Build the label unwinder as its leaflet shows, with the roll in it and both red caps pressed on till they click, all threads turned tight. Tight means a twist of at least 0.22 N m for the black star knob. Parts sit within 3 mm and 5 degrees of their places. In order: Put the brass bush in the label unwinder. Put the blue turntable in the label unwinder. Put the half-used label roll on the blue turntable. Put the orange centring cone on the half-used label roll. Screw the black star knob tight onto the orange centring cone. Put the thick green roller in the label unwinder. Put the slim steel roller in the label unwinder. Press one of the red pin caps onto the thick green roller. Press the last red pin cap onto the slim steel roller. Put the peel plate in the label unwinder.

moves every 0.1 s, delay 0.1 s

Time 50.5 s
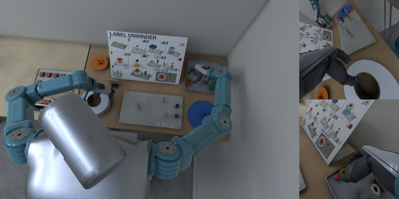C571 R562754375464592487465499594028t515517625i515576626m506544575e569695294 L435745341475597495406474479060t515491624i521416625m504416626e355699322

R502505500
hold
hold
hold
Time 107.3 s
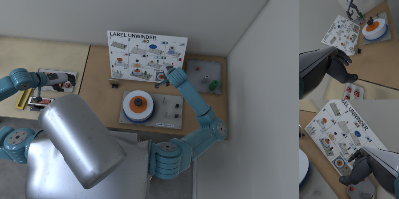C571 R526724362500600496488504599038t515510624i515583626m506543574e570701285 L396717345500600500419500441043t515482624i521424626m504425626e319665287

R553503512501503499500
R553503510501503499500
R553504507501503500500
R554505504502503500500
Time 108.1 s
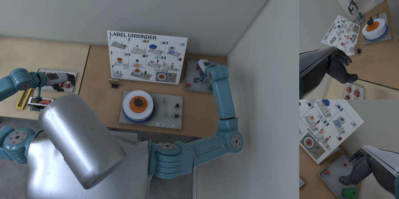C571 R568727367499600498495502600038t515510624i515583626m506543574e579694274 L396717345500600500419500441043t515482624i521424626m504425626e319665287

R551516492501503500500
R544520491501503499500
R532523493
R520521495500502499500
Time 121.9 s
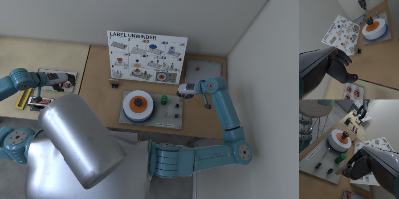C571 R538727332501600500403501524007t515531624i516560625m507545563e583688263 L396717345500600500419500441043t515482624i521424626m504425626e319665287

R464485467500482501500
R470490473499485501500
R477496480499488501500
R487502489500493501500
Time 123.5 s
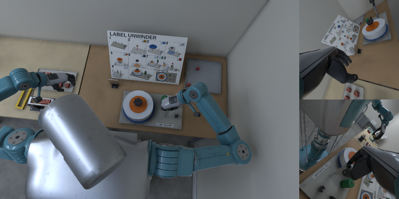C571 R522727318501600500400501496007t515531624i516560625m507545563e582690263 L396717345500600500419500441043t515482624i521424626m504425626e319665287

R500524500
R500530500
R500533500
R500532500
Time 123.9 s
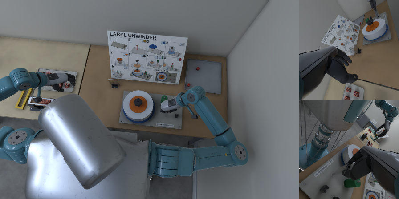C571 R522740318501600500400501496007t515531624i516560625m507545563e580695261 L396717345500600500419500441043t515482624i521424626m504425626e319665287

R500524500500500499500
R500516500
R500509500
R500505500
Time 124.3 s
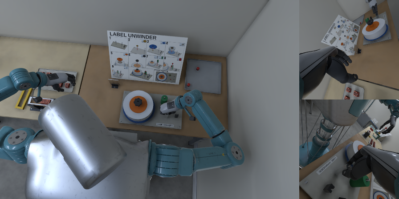C571 R522748318502600499400501496007t515531624i516560625m507545563e579698260 L396717345500600500419500441043t515482624i521424626m504425626e319665287

hold
hold
R500500500
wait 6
R500500500
Rt501514496i502488496
R500500500500501500500t500504499i500496499
R500501500500502500500t500499500i500501500
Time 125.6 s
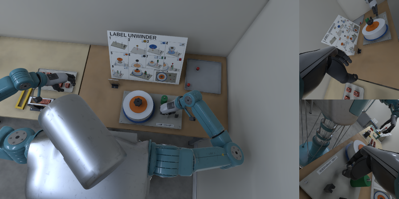C571 R522748318502600500400502496007t515530624i516560625m507545563e579698260 L396717345500600500419500441043t515482624i521424626m504425626e319665287

R500500500500503500500t500498500i500501500
R500497500t500498500i500502500
R500487500500501500500t500498500i500502500
R501475502500502500500t500494500i500507500m500500502
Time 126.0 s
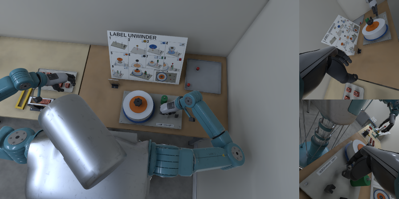C571 R522746318502600499400502499012t515528624i515563625m507545563e579697260 L396717345500600500419500441043t515482624i521424626m504425626e319665287

R508465511500509500500t500493500i500508500m500499505
R516463521500516501500t500495500i500507500m500497506
R524470531500519501500t500498500m500498508
R528480539500519500500m500500506
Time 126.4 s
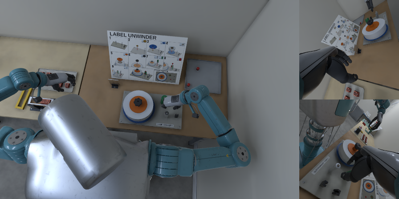C571 R527733324501600499401501515020t515522624i515571625m507543568e582691261 L396717345500600500419500441043t515482624i521424626m504425626e319665287

R530488543500519500500m500501505
R531492544500520500500
R532495544500520500500
R532498544501519500500
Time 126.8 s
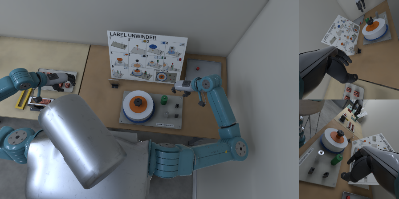C571 R540728342500600499410501543021t515522624i515572625m507543574e581692267 L396717345500600500419500441043t515482624i521424626m504425626e319665287

R531501545501519499500
R531503545501520499500
R531505545501520499500
R530507545501519499500
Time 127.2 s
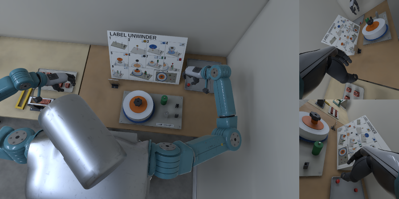C571 R555729363499600499428500569021t515522624i515572625m507543574e576695280 L396717345500600500419500441043t515482624i521424626m504425626e319665287

R530510545501519499500
R529514544501520499500
R528519543501520499500
R526526540501519499500
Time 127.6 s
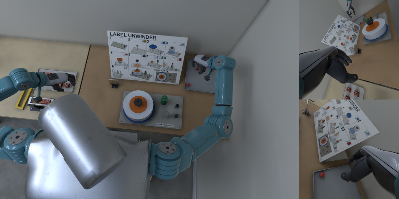C571 R566733380499600499447500585021t515522624i515572625m507543574e571695290 L396717345500600500419500441043t515482624i521424626m504425626e319665287

R523534536501519498500
R519540529501519498500
R512540519501517498500
R506536509500514498500
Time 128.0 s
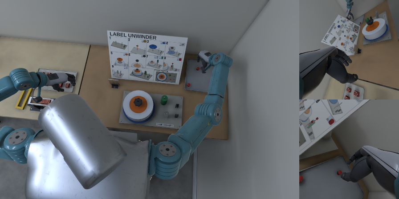C571 R575749394499600500475500597021t515522624i515572625m507544574e560695305 L396717345500600500419500441043t515482624i521424626m504425626e319665287

R503525503500508499500
R501514501501503499500
R500506501501501499500
hold
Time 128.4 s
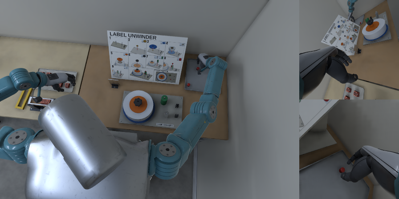C571 R576756395500600500482500598021t515522624i515572625m507544574e558696306 L396717345500600500419500441043t515482624i521424626m504425626e319665287

R500501500
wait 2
R500504500t500501500i500499500
R500509501t500505499i500495499m500500499
R500513501t500502500i499499500m499500500
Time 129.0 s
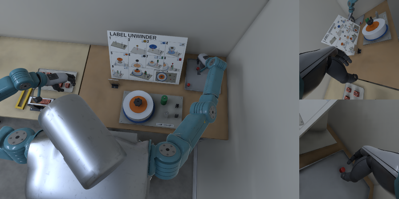C571 R576757395500600500483500598021t515522624i515571625m507544574e557697306 L396717345500600500419500441043t515482624i521424626m504425626e319665287

R500514501t500504500i500497500
R501511500t500499500i500502500
R500506500t500499500i500501500m500500501
hold
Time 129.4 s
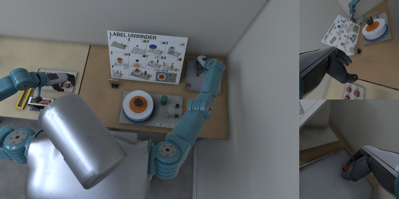C571 R576762395500600500483500598017t515525624i515569625m506543574e554696310 L396717345500600500419500441043t515482624i521424626m504425626e319665287

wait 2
Rt500504500i500496500
hold
Ri500495500
Rt500503500i500495500
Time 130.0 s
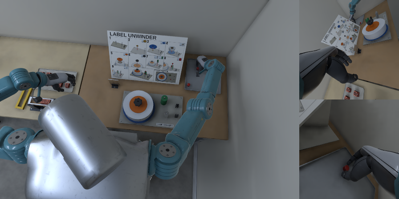C571 R576763395500600500482500598014t515527624i515567625m506543574e554696310 L396717345500600500419500441043t515482624i521424626m504425626e319665287

Rt500503500i500495500
Rt500503500i500495500
Rt500503500i500495500
Rt500503500i500495500
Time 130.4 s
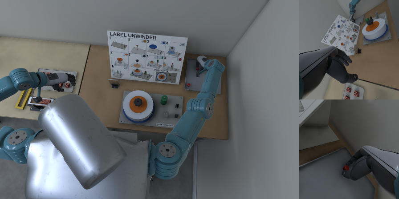C571 R576763395500600500483500598008t515530624i516562626m506543574e554696310 L396717345500600500419500441043t515482624i521424626m504425626e319665287

Rt500499500i500499500
Rt501509498i502490497m500500498
Rt502518494i504482493m500500497
Rt503526490i505476489
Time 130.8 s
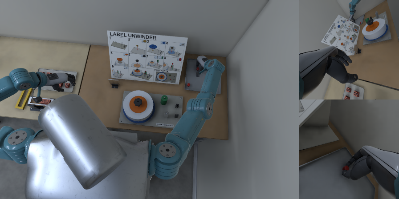C571 R576763395500600500483500598007t515530624i516560626m506543574e554696310 L396717345500600500419500441043t515482624i521424626m504425626e319665287

R499495499i503477489m500500497
R498485496500498500500i504476489m500500497
R492480488500493500500t503525491m500500497
R482482476500488500500m500500497
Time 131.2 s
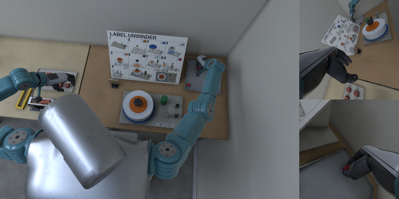C571 R575760395500600500481500598004t515532624i518558625m506544570e556697307 L396717345500600500419500441043t515482624i521424626m504425626e319665287

R474484467500485500500m500500497
R469485462500483500500e525508459
R465485461499481501500t504525490m500500497
R463485460499481501500
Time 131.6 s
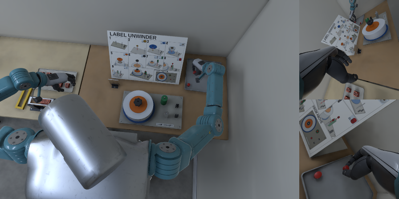C571 R566752382501600501462500593004t515532624i516558625m506544567e566703290 L396717345500600500419500441043t515482624i521424626m504425626e319665287

R463484461500481501500m500500497
R462484462499480501500
R461484463499480501500
R461484464499481501500m500501499
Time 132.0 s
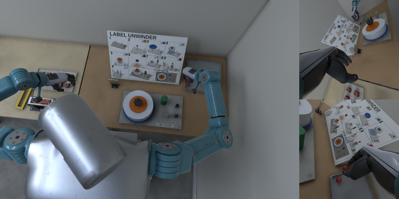C571 R550746366501600501438500578004t515532624i516558625m506544564e573702278 L396717345500600500419500441043t515482624i521424626m504425626e319665287

R461483465499481501500
R460483466500481501500
R460485467500481501500
R464488472499483501500
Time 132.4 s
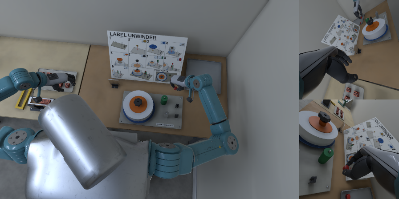C571 R531738349501600501417500556004t515532624i516558625m506545563e577699271 L396717345500600500419500441043t515482624i521424626m504425626e319665287

R472492478499487501500
R483498487499492501500
R493502495
R498502500
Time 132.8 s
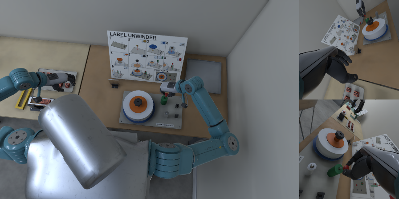C571 R521736341501600500409501542004t515532624i516558625m506545563e576700272 L396717345500600500419500441043t515482624i521424626m504425626e319665287

R499502500
R500501500
hold
hold
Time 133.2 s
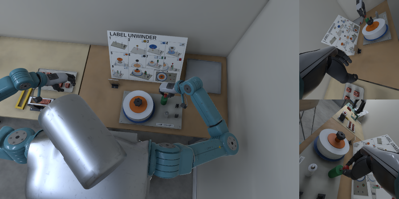C571 R521736341500600500409500541004t515532624i516558625m506545563e576700272 L396717345500600500419500441043t515482624i521424626m504425626e319665287

hold
R498503498500499498500t505530487i505472486
R496506496499500496500t506532486i506471485
R496508497
R499508499499500499500i505470485
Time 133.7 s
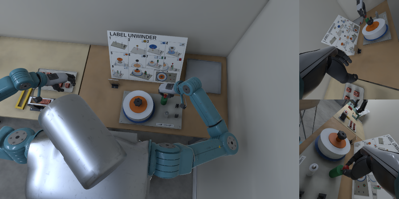C571 R520738340504600499409504541004t515532624i516558625m506545563e575701272 L396717345500600500419500441043t515482624i521424626m504425626e319665287

R500509500
R500509500
R500508500
R500506500
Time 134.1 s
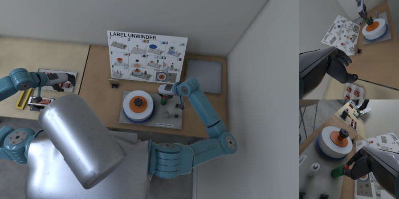C571 R520741340504600498409504541004t516532624i516558625m506545563e575702272 L396717345500600500419500441043t515482624i521424626m504425626e319665287

R500507499
R501508499
hold
R500507499
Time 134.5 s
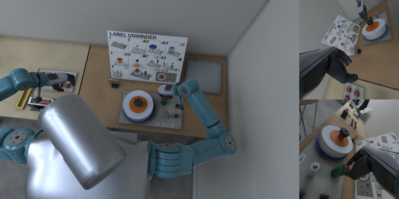C571 R519742340504600499409504541004t517532624i516558625m506545563e575702271 L396717345500600500419500441043t515482624i521424626m504425626e319665287

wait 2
R501505499499501500500t501517494i502485494
R501503499499502500500t499500500i500499500
R501501499500502500500t500499500i500501500
R500498499500503500500t500499500i500501500
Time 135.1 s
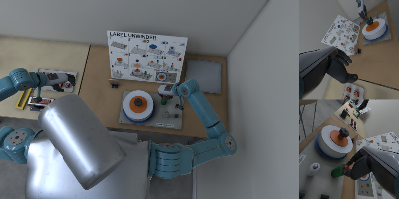C571 R519742340503600499410504543006t516531624i516559625m506545563e575702271 L396717345500600500419500441043t515482624i521424626m504425626e319665287

R500489500500503500500t501499500i500502500
R501479503500504500500t501498500i500502500
R506472514500510500500t500492500i500509500m500499504
R512473526500516500500t499494500
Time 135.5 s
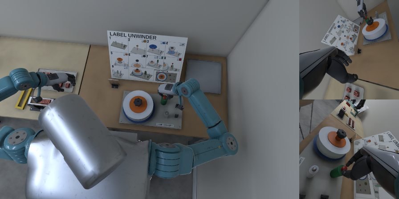C571 R520736341503600499413504548009t516529624i516561625m506545563e576699273 L396717345500600500419500441043t515482624i521424626m504425626e319665287

R521486535500518501500m500499508
R530502538500519501500
R536514534501519501500m500500506
R539520529501519500500i499500500m500500502
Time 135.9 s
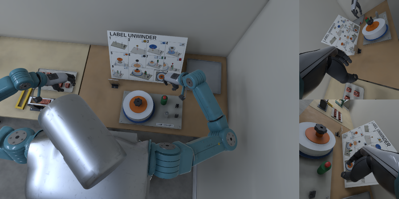C571 R528731353502600497426503567018t516524624i516570626m506543570e575699277 L396717345500600500419500441043t515482624i521424626m504425626e319665287

R541523524501519500500m500500502
R542525520501519500500m500500502
R542528514501519500500
R540531510502519500500
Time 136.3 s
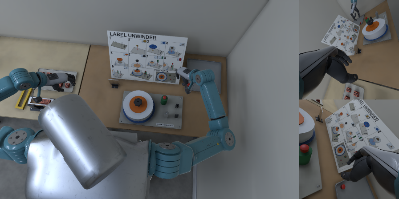C571 R547742365500600498450502587018t515523624i515570626m506543574e574701276 L396717345500600500419500441043t515482624i521424626m504425626e319665287

R532531506502516499500
R521529502501513499500
R510521500501508499500
R503512500
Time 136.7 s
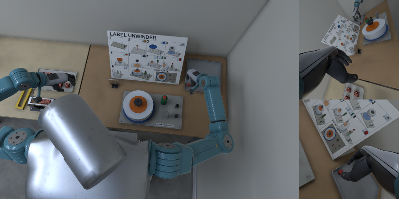C571 R559754367499600499470501596018t515523624i515570626m506543574e572705273 L396717345500600500419500441043t515482624i521424626m504425626e319665287

R501505500500501500500
R500503500
hold
hold
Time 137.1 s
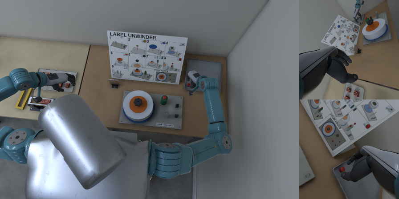C571 R559756367500600500472500596018t515523624i515570626m506543574e572705273 L396717345500600500419500441043t515482624i521424626m504425626e319665287

hold
R499504500t500501500i501497500
R499508501t500506499i501492498m500500499
R499513501t500501500i500497500m500501500
R500514501501500499500t500506499i500494499m500500499
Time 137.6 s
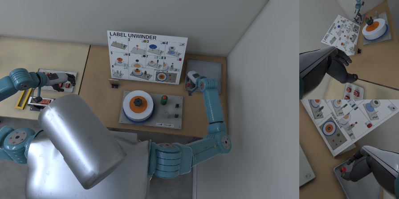C571 R559758367500600499472500596013t516526624i516565625m506543574e571707274 L396717345500600500419500441043t515482624i521424626m504425626e319665287

R500511500t499499501i499503501m500500501
R500506500500500500500
Rt500498501
hold
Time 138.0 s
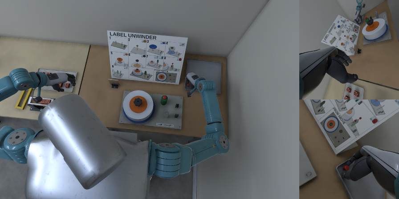C571 R559763367500600500472500596014t515526625i515567626m507543574e570708274 L396717345500600500419500441043t515482624i521424626m504425626e319665287

R500500500
hold
Rt500505500i500496500
Rt500507500i500494500
Ri501494500
Rt500506500i501494500
